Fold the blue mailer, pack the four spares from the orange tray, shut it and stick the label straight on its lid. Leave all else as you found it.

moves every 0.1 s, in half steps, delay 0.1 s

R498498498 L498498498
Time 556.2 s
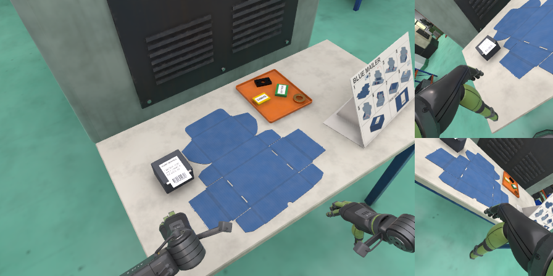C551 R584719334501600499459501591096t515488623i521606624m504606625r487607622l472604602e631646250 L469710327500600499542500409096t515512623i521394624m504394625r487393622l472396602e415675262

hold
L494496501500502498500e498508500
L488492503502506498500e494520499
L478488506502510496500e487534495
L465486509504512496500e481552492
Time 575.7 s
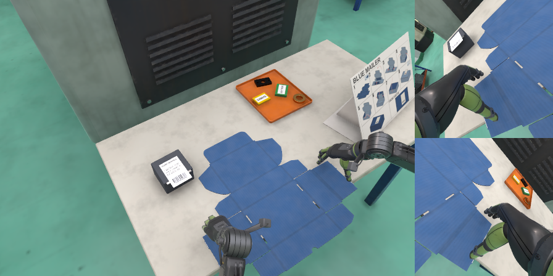C551 R598739398507599492435511575096t515488623i521606624m504607625r487607622l472604602e681714363 L497739337503600494546493412096t515513623i521394624m504394625r487393621l472396602e493726252

L502496496 B484497500
hold
hold
hold
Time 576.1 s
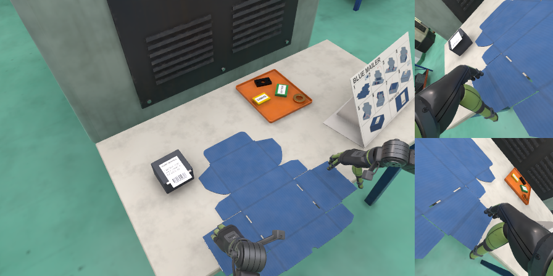C551 R605737390506600493435510575096t515488623i521606624m504607625r487607622l472604602e686714357 L504738328502600495546495412096t515513623i521394624m504394625r487393621l472396602e499726246

hold
hold
hold
hold
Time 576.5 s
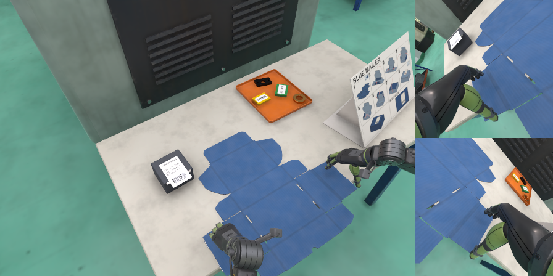C551 R604738391507599492435510575096t515488623i521606624m504607625r487607622l472604602e685714357 L503738330503600495546494412096t515513623i521394624m504394625r487393621l472396602e498726246

R498500500
hold
Lt500497501i500503501m500503500r500504500l500503501
R483498486500496500500 L497494506508510499500t500488501i500512501m500512500r500513500l501509505
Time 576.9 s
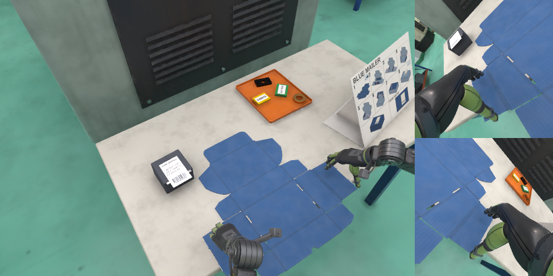C551 R604738391507599492435511575096t515488623i521606624m504607625r487607622l472604602e685714357 L502739330503600494546494412096t515513623i521394624m504394625r487393621l472396602e498726246

R459498472500490502500 L492490519518522498500t500489501m500512500l500509505
R442498463502488502500 L488490525524528498500t500494500i500504500m500510500r500505500l500505502
R440498462502488502500 L489490527526528498500t500495500i500503500r500503500
R440500462500488502500 L489490527528528499500t500492501i500504500
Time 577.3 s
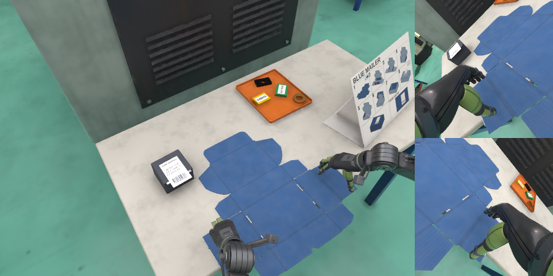C551 R597738387507600493431510571096t515488623i521606624m504607625r487607622l472604602e680716358 L501737334504600504534503406081t515502624i521406625m504406625r488405621l472406608e498727243

R444500463500488502500 L489490527526528500500t500497500i500501500
R444500463500488504500 L489490527526528498500t500493500i500501500m500502500l499497499
R442500461500488504500 L489490527526530498500t500502500m500501500r500501500
R442500463500488502500 L489490527526528498500t500502500
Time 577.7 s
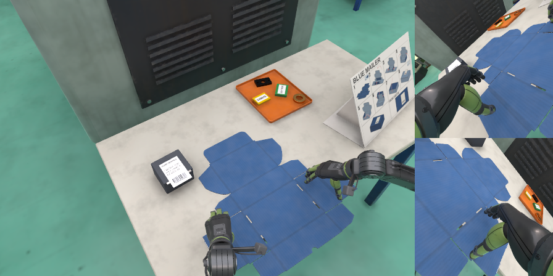C551 R582739378505600494424508564096t515488623i521606624m504607625r487607622l472604602e670719360 L498736342509597524511523403072t515495625i521408626m504409625r488407621l473408608e499728239

R444498463502488502500 L489490527526528498500m500499500
R444498463502488504500 L489492527526528498500
R444500463500488504500 L489490527526528500500
R444500463500488502500 L489490529526528500500
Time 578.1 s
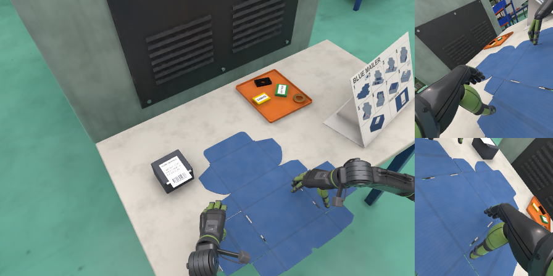C551 R570739370504600495418506557096t515488623i521606624m504607625r487607622l472604602e659720360 L496734348518590539492541409075t515498625i521408626m504408625r488408621l472407608e500729241

R444500463500488502500 L489490529524528500500
R453516468500490502500 L489492529524530500500
R467532475500492502500 L489492529526530500500
R485538485 L489494531526528498500
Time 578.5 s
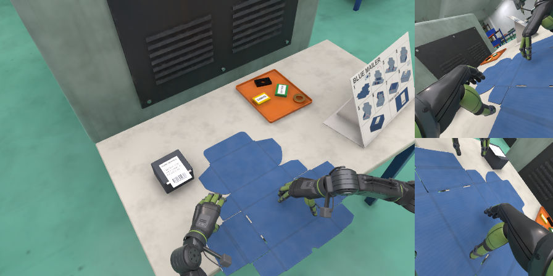C551 R558742363504600495414506550096t515488623i521606624m504607625r487607622l472604602e648722359 L493732355529582550474557422075t515498625i521408626m504408625r488408621l472407608e502730249

R497532494500498502500 L489496531524528498500
R502526498 L491508529522526500500
R506534495 L491524527520524500500
R506534497 L494524519512516501500
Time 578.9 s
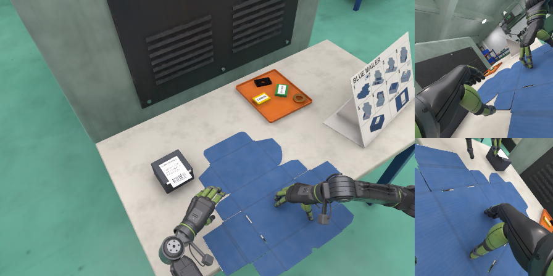C551 R557746362500600497413501549096t515488623i521606624m503605624r487607622l472604602e648725357 L492732362541572557461570440075t515498625i521408626m504408625r488408621l472407608e504726263

L497512508
Rm502502503 L498504500500500500500
hold
R506528497493500491500m502503503
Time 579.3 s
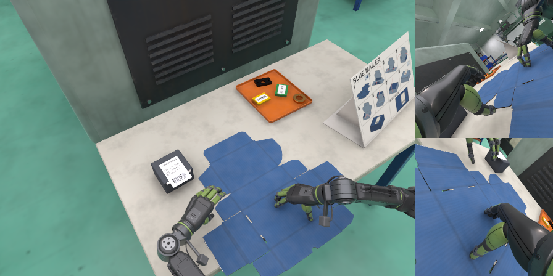C551 R557746362498600499413499549096t515487623i521606624m503605624r487607622l472604602e649726356 L491735363544569557458572445075t515498625i521408626m504408625r488408621l472407608e505722269

R506528495502500496500 L500502502504500498500
R505524493512500503500 L502506504508502495500
R505520491521500506500m502504501 L504508504509504491500
R507518491525500512500t501503501 L504506504511506491500
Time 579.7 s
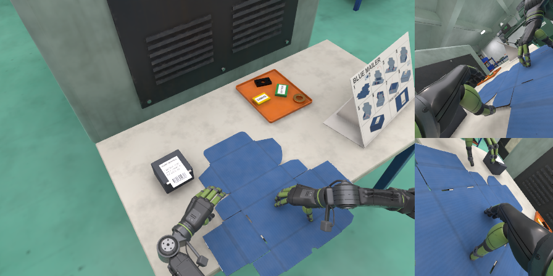C551 R556746362495600507413492549096t514486622i521606624m504607626r487607622l472604602e651727356 L491735364546566559459575448075t515498625i521408626m504408625r488408621l472407608e505722269

R509518491528498515500e535520487 L519502512509506493500
R509518493528498515500t503505502e537520484 L535498525
R510520495519500512500m501500500e529518485 L541500530502502498500
R506520499507500505500t503505502e517512490 L539500530504502498500
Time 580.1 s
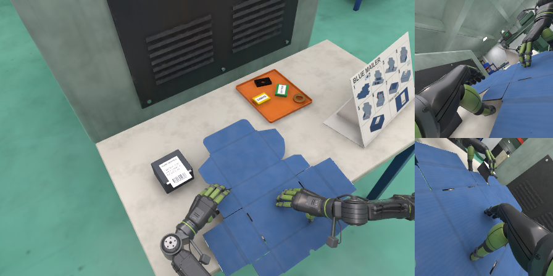C551 R557745361485595527415474545096t513486622i521606624m504609626r487607622l472604602e655730354 L496736367551560561461580454075t515498625i521408626m504408625r488408621l472407608e507722273

R502522504489500495500t504505502m500498500 L526498524502502498500
R499524508477500486500m500496500 L513496513498502502500
R499526510470500481500t505505502 L505494506496502502500
R501526508468500481500m500495501 L504494504496502502500
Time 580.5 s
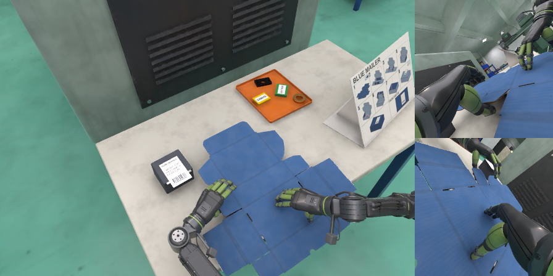C551 R556746361490598518414483547096t513486622i521606624m504610625r487607622l472604602e654729355 L501736371552560561460580455075t515499624i521408626m504408625r488408621l472407608e510722276

R501526508466500481500 L513484507489504509500
R503526506466500481500t506506502m500494501 L525474510482508518500
R506526501477500488500m500494501 L532470515478510522500
Rt500501500m500494502 L536476521476512524500
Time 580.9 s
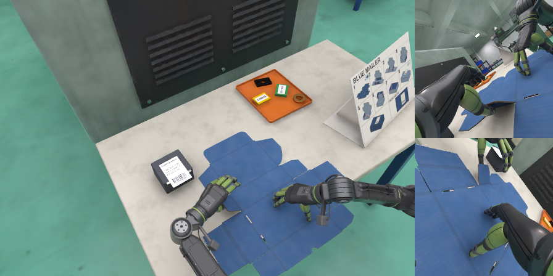C551 R556746362500600498413501549096t517490624i521606624m504609624r487607622l472604602e648725357 L504733372550568554454573450076t515499624i521408626m504408625r488408621l472407608e509720277

R508530497t497497499m500493503 L541482526476512524500t501498500
Rt496496499m500493504 L543488528476510524500
Rt497496499m500492505 L549496529476508524500t501497500
L551502531478506524500
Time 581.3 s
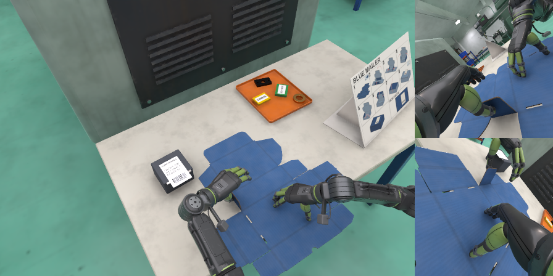C551 R556746362499600496413501548096t516489623i521606624m504608623r487607622l472604602e648725357 L513730377538586534436551443077t515500624i521408626m504408625r488408621l472407608e510712283

L553516533478504524500t501497500
Rm501492504 L554530535480500524500t501497500
L549548531482500520500
Rm501491504 L539556524487500515500
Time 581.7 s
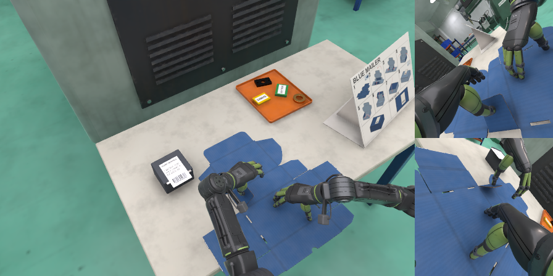C551 R556746362498600497413500548096t515487623i521606624m504608625r487607622l472604602e649725357 L523735383522596519428530438075t515498624i521408626m504408625r488408621l472407608e515706291

Rt500501500 L521542514493500509500
L507518505t500498501
hold
Rm500490503
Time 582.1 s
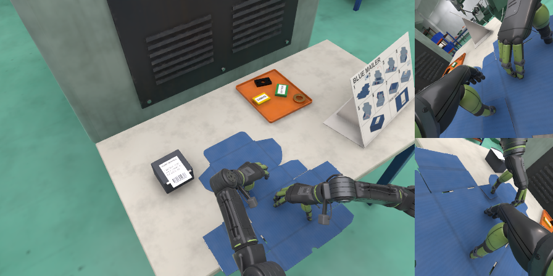C551 R556746362498600497413500548096t515488623i521606624m504608625r487607622l472604602e649725357 L527741386516598514426522436075t515498624i521408626m504408625r488408621l472407608e520705296

hold
Rm500489503 L498506500
L485486491506500495500
L470458483509500489500t499498500
L453444474509498487500
Rm500489503 L447448469509494489500
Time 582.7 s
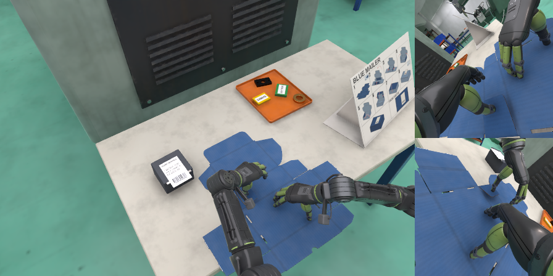C551 R556746362498600497412500548096t515488623i521606624m504607625r487607622l472604602e649725357 L525738384519597517427526437073t515496625i521408626m504408625r488408621l472407608e517706293

L446448461507488491500t500502500e451510452
L449440453505482493500
L475446444504480498500
L510466437502480498500
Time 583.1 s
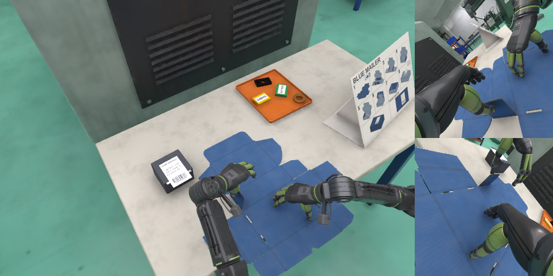C551 R555746362498600497412500548096t515488623i521606624m504607625r487607622l472604602e649725357 L513726376523594524434533433074t515497625i521408626m504408625r488408621l472407608e508708284

Rm501489503 L528480439500482498500
L521488464
hold
hold
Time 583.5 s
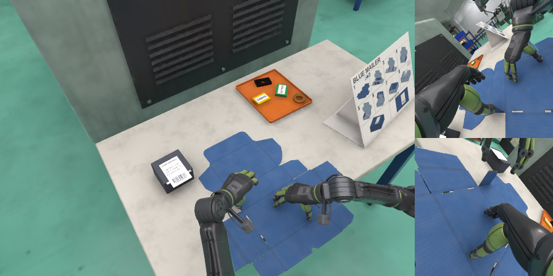C551 R555746362498600497413500548096t515488623i521606624m504607625r487607622l472604602e649725357 L516720365521594528443535425075t515498625i521408626m504408625r488408621l472407608e502716270

hold
L500500502500500500500
hold
R514510499491498485500t500511502i500489501m500485501r500488500l500491504 L507502493496494502500t500513499i500487499m500487500r500488500l500490495
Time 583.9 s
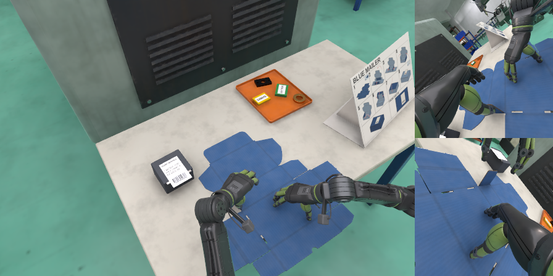C551 R555746362498600497413500548096t515488623i521606624m504607625r487607622l472604602e649725357 L516720365521594528443535425075t515498625i521408626m504408625r488408621l472407608e502716271

R521474506491494487500m500487500 L518506480488486505500t500514498i500486499m500486500r500489500
R532448523495486492500t500509501i500493500r500489500 L527508471483480508500r500491500l500490495
R546436542502476500500t500505500i500496500m500496500l500496502 L533506467483478510500r500494500
R553446553507470507500t500499500i500499500m500499500r500497500 L533506465483476510500r500496500
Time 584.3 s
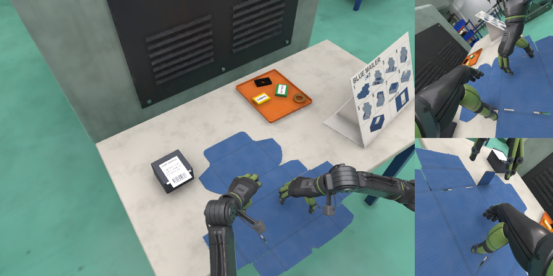C551 R560739366502600496409504542081t515499625i521595625m504594625r488594622l472596606e650721359 L520722361514597521450525417096t515511623i521396625m504395625r487396622l472397603e501717267

R550456561509472513500t500508501i500494501m500497500 L531510465481476508500t500501500m500499500
R540468564508476521500t500501500i500499500m499500500r500499500 L531512469481478508500
R528482564505482528500t500511500i500495500m500498500 L532514473483478508500
R520492560505486530500t501518499i500491500m500495500 L534516477482476506500
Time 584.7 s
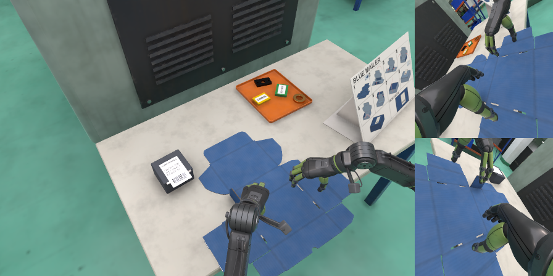C551 R568731378493600501403493524073t515503625i521591626m504592625r488592622l472593608e662717362 L525724354506599511463512408096t515512623i521396625m504394625r487393622l472395602e499717264

R515496557505488532500t500498500i500501500m500499500 L536520482484476504500
R512498557505488534500m500501500l501500500 L544528494486474503500
R512498559505490534500 L549538505490472501500
R512498559505490534500t500495499 L552548515492472499500
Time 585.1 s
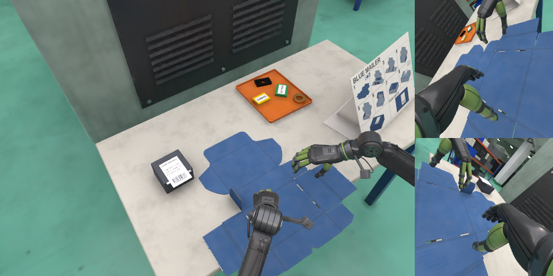C551 R571730391470595502406470514068t515507625i521590626m504591625r488592622l472593608e671720359 L533729351501600500481500402096t515512623i521396625m504394625r487393622l472395602e501718267

R512498559505490534500 L552554517494472499500
R512500557505490534500 L542556514496478498500
R512500557505490534500 L522556504
R509510553505490532500 L506550497
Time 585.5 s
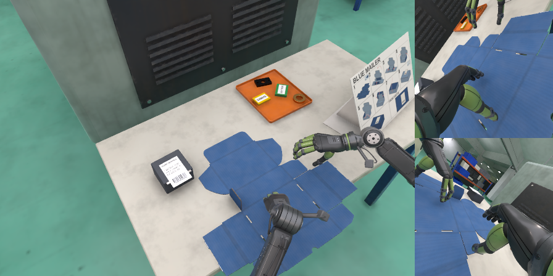C551 R573730405445583501417445505075t515502624i521592626m504592625r488592622l473593608e670725356 L544742354502600495501495400096t515512623i521396625m504394625r487393622l472395602e508724272

R507528548505492528500 L500540496
R503530534504494520500 L500534496
R500518516
L497528494
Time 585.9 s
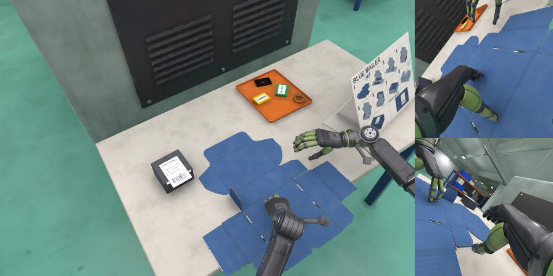C551 R574734414430572499428430499075t515502624i521592626m504592625r488592622l473593608e662728355 L544746355502600500501500400096t515512623i521396625m504395624r487393622l472395602e509728269

L497528494m500499502
hold
Lm500499503
R498500502 Lm500498503
R496502504 Lt501500500
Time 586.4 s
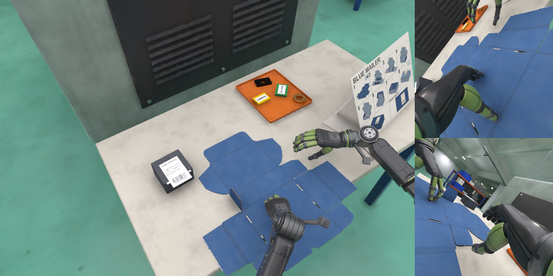C551 R574735414430572499428430499075t515502624i521592626m504592625r488592622l473593608e661728355 L544746355502600501501501400096t515512623i521396625m504395624r487393622l472395602e509728269

hold
hold
hold
R496502500498498504500 L499526494498498504500m500497502
R494506499499496508500 L501522492511498513500
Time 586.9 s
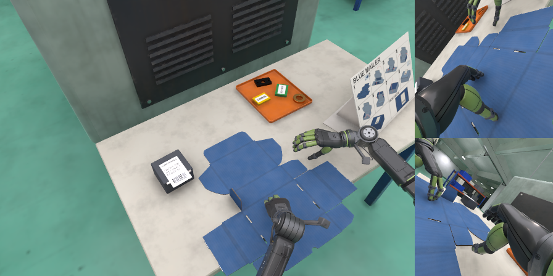C551 R574735414431572499428431499075t515502624i521592626m504592625r488592622l473593608e661728355 L544746355502600502501502400096t515513623i521396625m504395625r487393622l472395602e509728268

R492508497501496508500 L503518490518500516500
R489506493501496508500 L503518488522500516500t501498501
R477502486499496508500 L501518488526500516500t502497501
R462500482499496506500 L501518488526500516500m500499499
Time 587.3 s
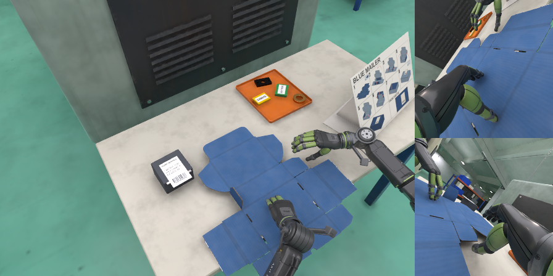C551 R572736414427568497432427497075t515502624i521592626m504592625r488592622l473593608e658729354 L545746355492599514501514401096t514514622i521396625m504393627r487393622l472395602e509731264

R454498480500496504500 L499518492517502510500t503497501
R456498482 L496520496504502504500t503497501
R471498489 L494522501487500493500m501501500
R487496495500498498500 L492524505474500484500t503498501m501502500
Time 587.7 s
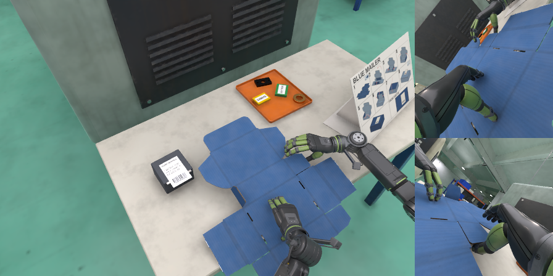C551 R565736410424565495435424496075t515502624i521592626m504592625r488592622l473593608e653730353 L545745354484595528499528404096t514513623i521396625m503391626r487393622l472395602e509734260

R494496497500498496500 L491524507470500481500t504498501m501503500
R491492495501496494500 L492524505468500481500m501503500
R479480486502490484500t500501501 L494526501466500479500t505497501m501503500
R464466477503486472500 L496524498470502481500t506496501m500504501e500484522
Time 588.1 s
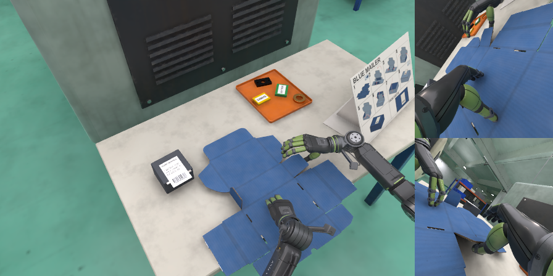C551 R562736409426567494433426494076t515501624i521592626m504592625r488592622l473593608e652729354 L545746355495600507502507400096t514513622i521396625m504391625r487393622l472395602e510730267

R457464472505484465500t500502501 L498524496481502488500
R455474472507482465500 Lt499500500i501497499m501505503
R451488471507482467500t501504500 Lt496502500m501505504
R447500469509484467500 L499526492488500497500i501497499
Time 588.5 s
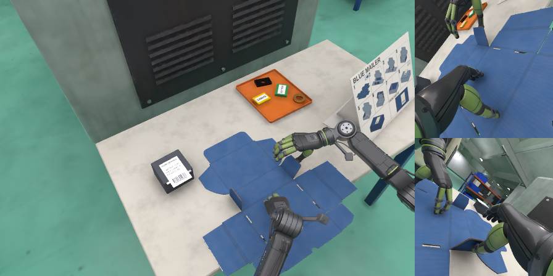C551 R554730403444582488420443483076t514500625i521592626m504592625r488592622l473593608e645719360 L544746355503600498502498400096t519510623i521396625m504392623r487393622l472395602e509727270

R440514466509486465500 Lt498501500i500499500m501506505
R440526466509490465500t501503500e438456498
R445544467509494471500e443470493
R458550476508498477500 Lm501506503
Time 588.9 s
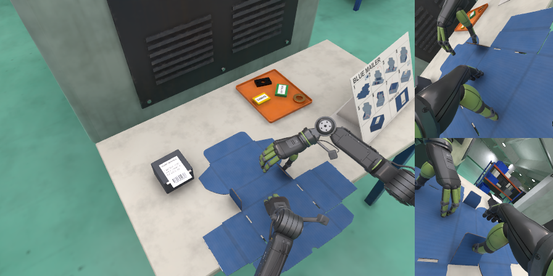C551 R543733396468594489410466471074t515502624i521592626m504592625r488592622l473593608e632708362 L544746355503600499502499400096t516512623i521394624m504392625r487393622l472395602e509727270

R489514495503500494500
R524466516499502508500t501501500 Lm500507503
R547450530495504513500
R555454533495506513500t500499500 Lm500508503
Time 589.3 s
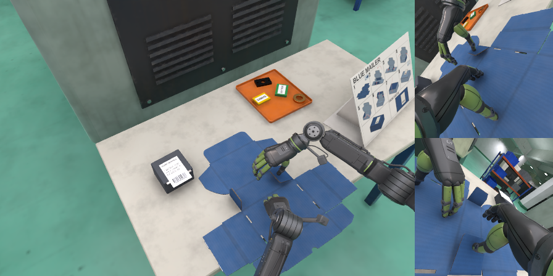C551 R540736394475596492409473470073t515504625i521592626m504592625r488592622l473593608e629706361 L544746355504600499502499400096t516512623i521394624m505392625r487393622l472395602e509727270

R561450526497508508500t500498500
R563442512499512506500t499498500
R556450481498516504500
R549470449498518502500 Lm500508503
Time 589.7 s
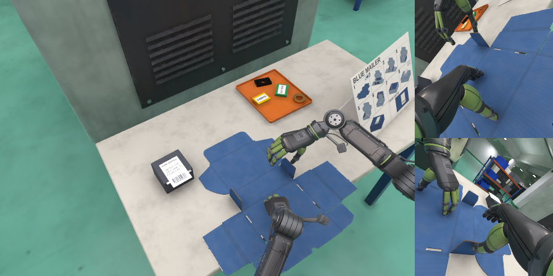C551 R553724400468594492409467476074t515503625i521592626m504592625r488592622l473593608e642708364 L544746355503600499502499400096t516512623i521394624m504393625r487393622l472395602e509727270

R535484450498514500500
R516492474
Lm501509503
hold
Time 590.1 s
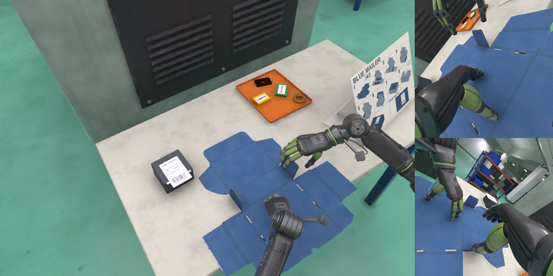C551 R561720392466594495407466486074t515502625i521592626m504592625r488592622l473593608e655713364 L544746355503600499502499400096t516512623i521394624m503392625r487393622l472395602e509727270

hold
Lm501509503
R506502497500500502500t500506500i500494500m500493500r500493500l500490502 L499522494484502498500
R536510482499504514500t500511500i500489500m500488500r500488500l500484502e561528484 L500496498486510497500m501510503
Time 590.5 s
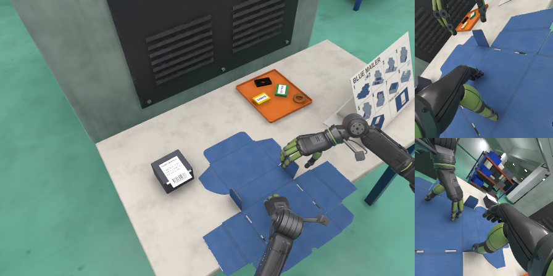C551 R560720392466594494407466485074t515502625i521592626m504592625r488592622l473593608e655713364 L544746355503600499502499400096t516512623i521394624m504393625r487393622l472395602e509727270

R567520463496506524500t500511500i500489500m500488500r500488500l500485501 L498474504488520499500
R573524443496506524500t500510500i500489500m500488500r500488500l500489500 L499472514492530499500
R559522426498506520500t500510500i500488500m500489500r500489500l500497500 L498480520498536500500m500498499
R540522416497506514500t500509500i500495500m500495500r500495500l500497500 L496492522502538500500m499493498
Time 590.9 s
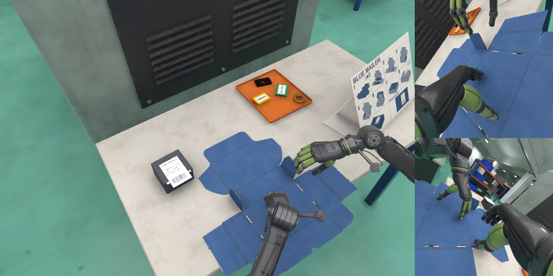C551 R570724385454588495412453490050t515513625i521579626m504578625r488579622l473576609e672721357 L544742357503600494489494401096t516512623i521394624m505402628r487393622l472395602e508723273

R524522411499506510500t500503500i500495500m500496500r500496500 L494498523504538500500m499492498
R517522410499506508500t500504500 L492498523504538500500
R519522408499506506500t500503499i500495499 L494498525504538500500m500498499
R519522410499506506500t501512497i500492498m500496499 L496498522506538499500
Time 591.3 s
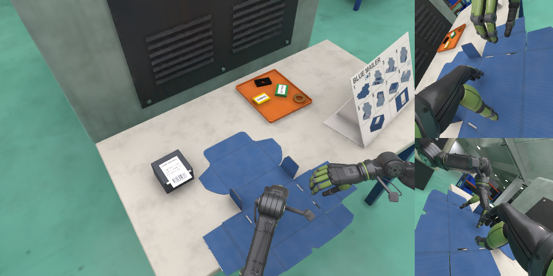C551 R577728367445584497416445494035t515521625i521571626m504571625r488571622l473573609e688728347 L543742362501600495461496408096t516512623i521394624m504394626r487393622l472395602e509720277

R519522410499506506500t500501500i501500500m500499500 L494498523506538501500
R519522410499506506500i500503501 L494500523504538502500
R518526412499506508500i500504501m500502500 L494502523504538502500
R510538419501508510500m500501500 L496510520504534500500
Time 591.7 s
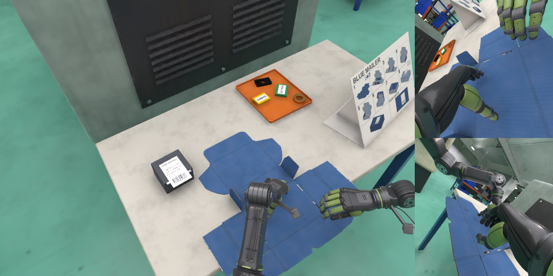C551 R581733350442581499419442498026t515527624i521568625m504569625r488571622l473573609e699730336 L542742367500600498439498421096t516512623i521394624m504394625r487393622l472395602e511716282

R503550429501510512500 L496520516504528500500
R491566451500512516500 L497530508502516500500
R483572471500510516500 L498532502
R487548487501506510500 L498524498
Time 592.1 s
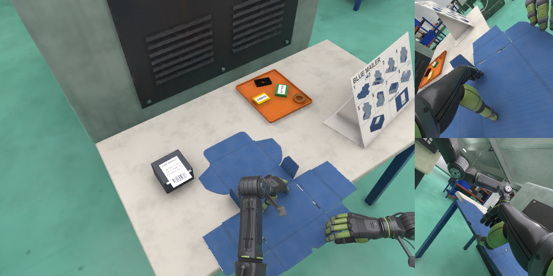C551 R582744334434575504425434505031t515524624i521570625m504570625r488571622l473573609e704738319 L541746372501600500422500437096t516512623i521394624m504394625r487393622l472395602e514714287

Lt499500500
R500502502 Lm500499501
Lm499498501
R495500507500502500500 Lm499498501
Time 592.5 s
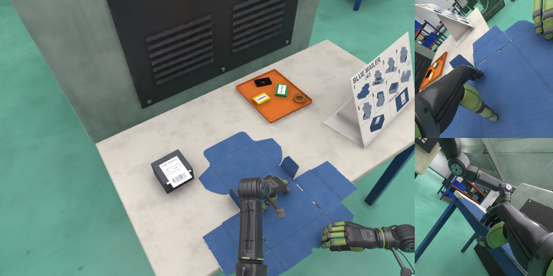C551 R580750332431572506428430506031t515524624i521570625m504570625r488571622l473573609e704740315 L541746372501600502422502437096t515513623i521394624m504395625r487393622l472395602e515715286

R476498522500510504500 L498522496
R461494534501516506500 L498524496t499499500m499497501
R460474526501516506500
R469450515501512508500
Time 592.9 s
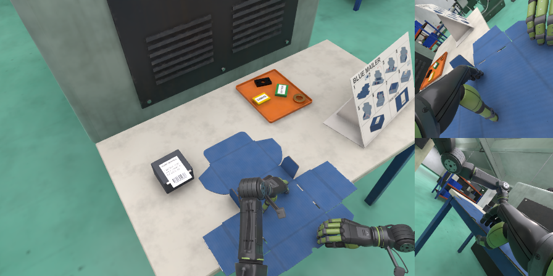C551 R577750335430570510430429509031t515524624i521570625m504570625r488571622l473573609e698745311 L542746372501600502422502437096t515513623i521394624m504395625r487393622l472395602e515715286

R477430514501510510500 Lt499498501m499496501
R478422524503512510500e436534484
R472430541505516510500t499505499e423534491 Lt500497501
R463446556503518510500t498507499e413530498 L496530498496500502500m500495500
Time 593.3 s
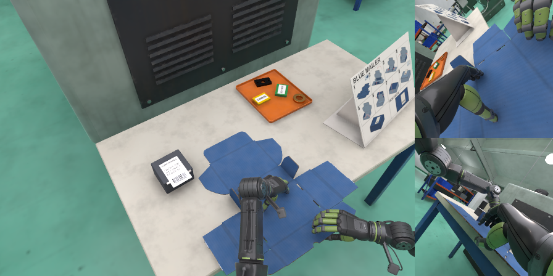C551 R571736340427565518436424516037t516518625i521570625m504570625r488571622l473573609e686753305 L542746372501600502422502437096t514514622i521394624m503396626r487393622l472395602e515715287

R457466570503524506500t497508499 L496530498t501496501m500494500
R455486577502526502500t496511499e414518500 Lt501496501
R455514573502526502500t496512499e438508506 Lt502496501m501496500
R460536566502524502500t495514498e465502507 Lm502497500
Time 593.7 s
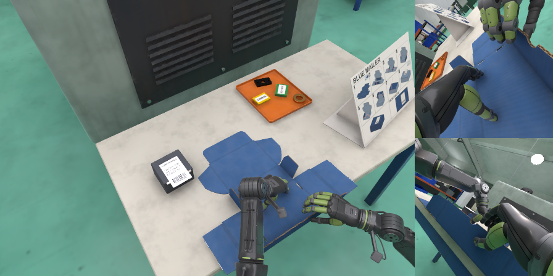C551 R563729353428562530443422525039t518516625i521570625m504570625r488571622l473573609e667759304 L541746372500600502422501437096t514513623i521394624m502393625r487393622l472395602e515715287

R471550549502518500500t496511498e489500507
R481552532502512500500t496506499e498500500 Lt503497501m502501501
R490542519t495498500e502502496 Lm503503501
Rt495491503e500502498 Lt504496501m502505502
